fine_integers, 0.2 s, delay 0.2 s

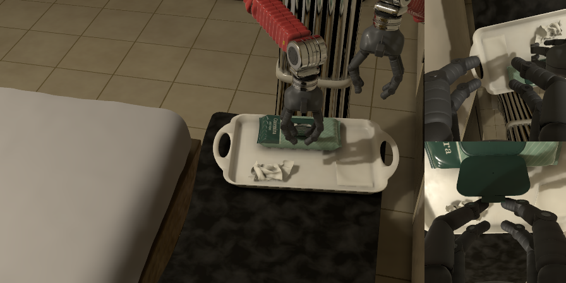R 604 28 102, 7 1 -100, -14 99 0, 15, tips 19 -16 146, 18 16 147, -18 16 146, -18 -16 147. L 598 182 270, 17 -5 -98, -9 -100 3, 42, tips 18 29 146, 18 -29 147, -18 -29 147, -18 29 147. Camera 1809 151 1114, -73 -22 -65, -25 97 -4
60387,2774,10173,-2181,30677,108,1533,1857,-1557,14645,1842,1576,14677,-1842,1564,14641,-1843,-1570,14654,59817,18190,26952,30873,-1328,2645,4164,1842,2881,14636,1842,-2883,14694,-1842,-2883,14694,-1842,2896,14667

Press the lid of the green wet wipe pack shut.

57389,2175,11301,-2151,30297,110,1552,1856,-1573,14648,1842,1571,14664,-1842,1610,14635,-1842,-1596,14619,59799,18132,26952,30878,-1329,2650,4147,1842,2864,14709,1842,-2918,14700,-1842,-2918,14701,-1842,2956,14698
